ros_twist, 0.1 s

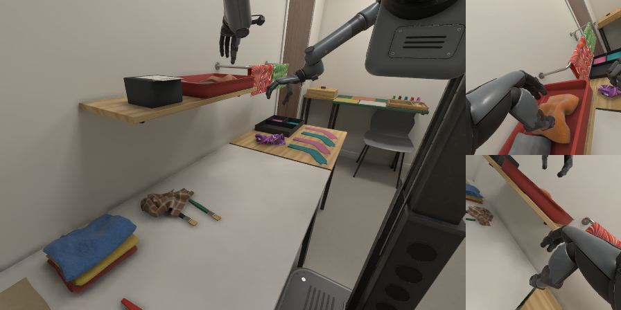R 473 -320 1124, 30 16 -94, 83 44 33, 67, tips 17 5 123, 27 88 124, 6 89 124, -16 88 121. L 607 -104 1309, 22 -26 -94, -64 69 -34, 49, tips 17 -14 123, 27 -80 125, 6 -80 124, -16 -81 121. Base. Camera 117 689 1317, 46 -77 -43, -85 -52 2

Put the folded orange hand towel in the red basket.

right_twist: {linear: {x: 0.000, y: 0.000, z: 0.000}, angular: {x: 0.00, y: 0.00, z: 0.00}}
right_gripper: {position: 0.067}
right_thumb: {thumb_x: 0.000, thumb_y: 0.000, thumb_z: 0.000}
right_index: {index_x: 0.000, index_y: 0.000, index_z: 0.000}
right_middle: {middle_x: 0.000, middle_y: 0.000, middle_z: 0.000}
right_ring: {ring_x: 0.000, ring_y: 0.000, ring_z: 0.000}
left_twist: {linear: {x: 0.013, y: 0.026, z: -0.031}, angular: {x: -0.03, y: -0.08, z: -0.58}}
left_gripper: {position: 0.050}
left_thumb: {thumb_x: 0.000, thumb_y: 0.000, thumb_z: 0.000}
left_index: {index_x: 0.000, index_y: 0.000, index_z: 0.000}
left_middle: {middle_x: 0.000, middle_y: 0.000, middle_z: 0.000}
left_ring: {ring_x: 0.000, ring_y: 0.000, ring_z: 0.000}
cmd_vel: {linear: {x: 0.000, y: 0.000}, angular: {z: 0.00}}
